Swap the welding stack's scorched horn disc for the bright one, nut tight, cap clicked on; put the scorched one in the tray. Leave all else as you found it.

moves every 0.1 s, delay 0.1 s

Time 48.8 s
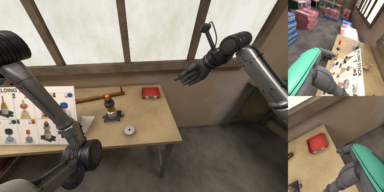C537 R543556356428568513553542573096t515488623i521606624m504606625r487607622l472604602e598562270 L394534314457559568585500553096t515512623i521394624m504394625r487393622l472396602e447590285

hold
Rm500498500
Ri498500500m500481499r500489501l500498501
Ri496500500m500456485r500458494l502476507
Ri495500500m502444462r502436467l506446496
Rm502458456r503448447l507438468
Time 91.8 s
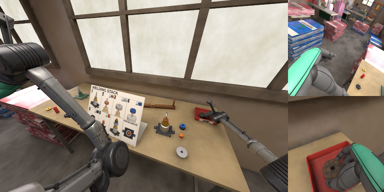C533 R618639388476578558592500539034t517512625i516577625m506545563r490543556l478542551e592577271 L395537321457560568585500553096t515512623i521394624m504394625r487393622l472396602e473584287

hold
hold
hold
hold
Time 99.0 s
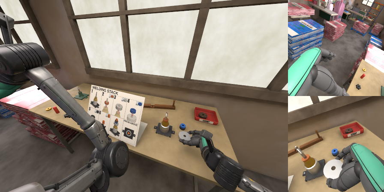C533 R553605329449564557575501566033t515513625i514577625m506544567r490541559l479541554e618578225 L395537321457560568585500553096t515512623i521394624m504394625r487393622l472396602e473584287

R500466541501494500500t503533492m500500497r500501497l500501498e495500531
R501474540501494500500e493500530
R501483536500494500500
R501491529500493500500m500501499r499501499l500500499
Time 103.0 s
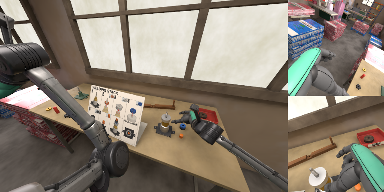C533 R555608352443561555569500572061t515495625i514598625m506544570r490540562l478539556e612583237 L395537321457560568585500553096t515512623i521394624m504394625r487393622l472396602e473584287

R546524499502504502500r500500502l500500502
R542529500502504502500m500500502r500500502
R536532502502504502500r500500502
R526534503502504502500r500500502l501500501
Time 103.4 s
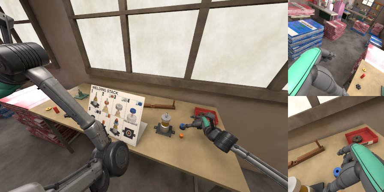C533 R572618352444558560573500568065t514492624i515601625m506543574r490541564l478539558e614582230 L395537321457560568585500553096t515512623i521394624m504394625r487393622l472396602e473584287

R516532504502504502500l501500501e490514496
R508527503502503501500
R504520503501503500500
R501512501
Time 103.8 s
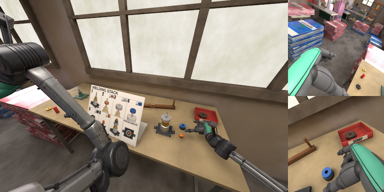C533 R576630353446556563576500565065t515492624i515601625m506544574r490540566l479539559e610587229 L395537321457560568585500553096t515512623i521394624m504394625r487393622l472396602e473584287

hold
R500499500501500500500
hold
hold
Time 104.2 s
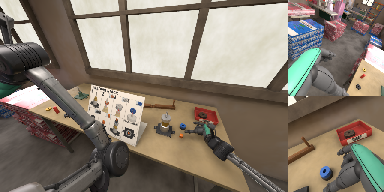C533 R576631354446555564576500565065t515492624i515601625m506544574r490540566l479539559e609589228 L395537321457560568585500553096t515512623i521394624m504394625r487393622l472396602e473584287

hold
R492508510t500505500i500493500
R484515520t500511500i500488500
R481517523500500501500t500511500i500488500
R485513519t500510500i500488500
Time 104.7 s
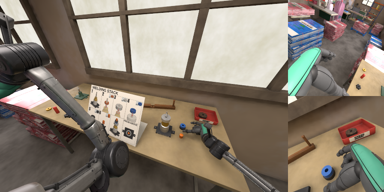C533 R572635359446555564576500565053t515500625i515592625m506544574r490540566l479539559e603593234 L395537321457560568585500553096t515512623i521394624m504394625r487393622l472396602e473584287

R491508510t500511500i500487500
Rt500511500i500488500
Rt500510500i500488500
Rt500509500i500488500
